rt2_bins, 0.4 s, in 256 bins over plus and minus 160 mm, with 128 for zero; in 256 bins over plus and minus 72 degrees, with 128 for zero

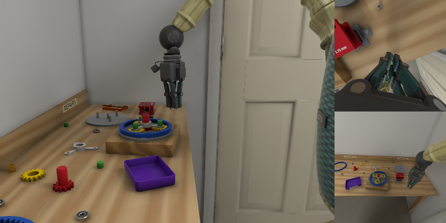R 593 -357 62, -5 3 -100, -51 -86 0, 6. Camera 392 642 295, 21 -94 -25, -98 -22 0

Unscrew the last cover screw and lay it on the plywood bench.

0 128 127 105 128 128 127 255
